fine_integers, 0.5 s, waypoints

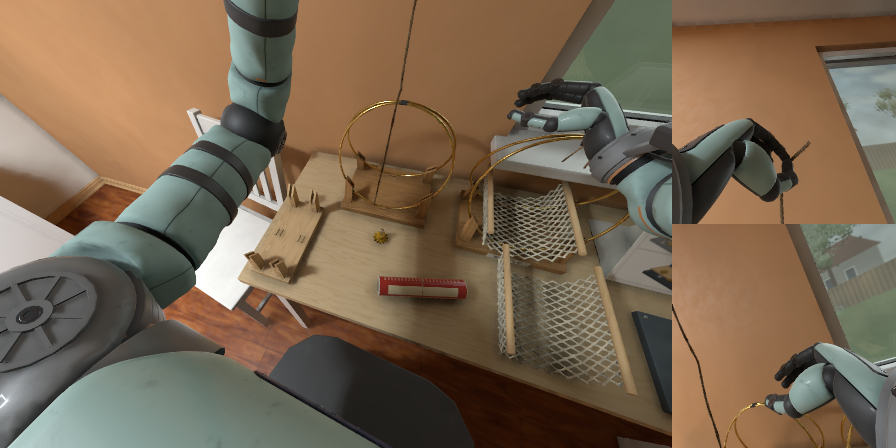R 527 -70 1160, 24 94 -23, 94 -17 28, 20, tips 13 23 105, 18 55 105, 3 56 106. L 546 89 1446, 77 -58 -26, -50 -30 -82, 0, tips 15 -33 91, 16 -43 92, 5 -38 53. Base. Head 24 49. Camera 131 31 1353, 50 27 -82, 40 -91 -5
52672,-6984,116042,-14347,-15022,-14307,1994,1295,2298,10458,1778,5544,10541,317,5560,10561,54594,8870,144566,-15856,17128,-17548,0,1465,-3271,9105,1595,-4289,9198,546,-3765,5307,0,0,0,4164,8509

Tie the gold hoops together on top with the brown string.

52677,-6964,116039,-14353,-15027,-14301,1993,1310,2284,10460,1772,5517,10573,316,5565,10566,54599,8880,144555,-15855,17133,-17548,14,1564,-4027,8670,1753,-3582,8768,541,-3768,5299,-1,4,-2,4164,8509
